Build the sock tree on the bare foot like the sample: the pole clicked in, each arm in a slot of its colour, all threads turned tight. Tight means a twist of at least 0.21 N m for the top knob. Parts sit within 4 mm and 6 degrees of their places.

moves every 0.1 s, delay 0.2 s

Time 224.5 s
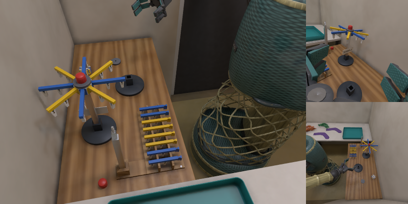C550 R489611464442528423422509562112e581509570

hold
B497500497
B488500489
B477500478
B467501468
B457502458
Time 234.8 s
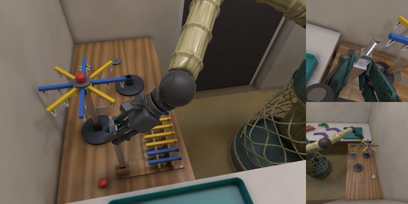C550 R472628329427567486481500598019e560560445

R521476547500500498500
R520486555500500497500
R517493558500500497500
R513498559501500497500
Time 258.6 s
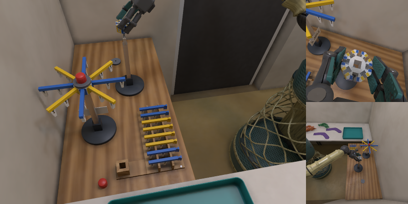C550 R469609443434574488482500598058e585557542

R501512500
R501510499e497506501
R501505499e498505501
hold
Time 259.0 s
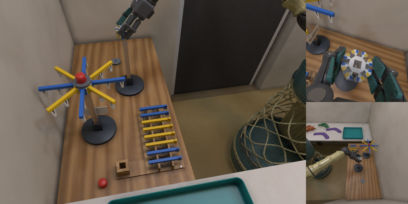C550 R468615443433573487482500598058e584558542

hold
hold
hold
R501501500
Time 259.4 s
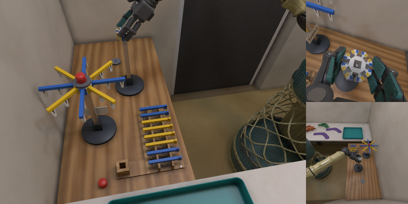C550 R468616443433573487482500598058e583560543

R501502500
R501503500
R501505499
R501505499
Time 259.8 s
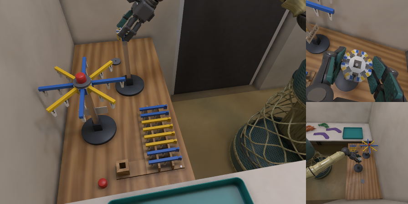C550 R469617443433573487482500598058e583560543

R500505499
R500505500
R501505499
R501505499
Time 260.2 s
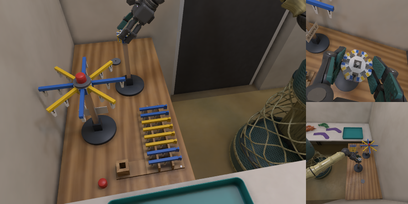C550 R468620443433573487482500598058e583561543

R501505499
R501505500
R500504500
R500504499
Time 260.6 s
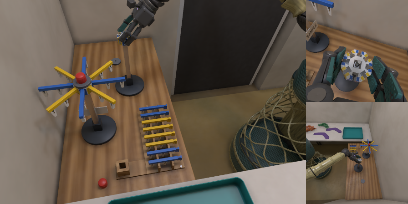C550 R469622443433573487482500598058e583561543

R501505499
hold
hold
hold
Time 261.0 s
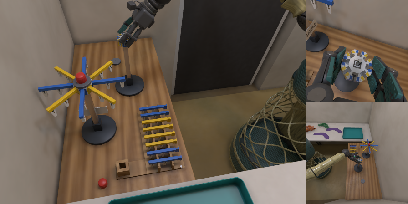C550 R469624443433573487482500598058e582562543

R500500499500500500500
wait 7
R500500499500500500516
hold
hold
R501498500
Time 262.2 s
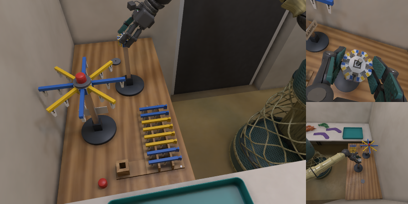C550 R469624443433573488482500598064e582562543

R501497500
R501490500
R501480499
R505470495
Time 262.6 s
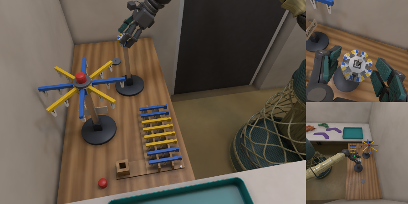C550 R469624443433573487482500598074e582562543

R511467489
R522479476
R532497464500500500485
R534513459
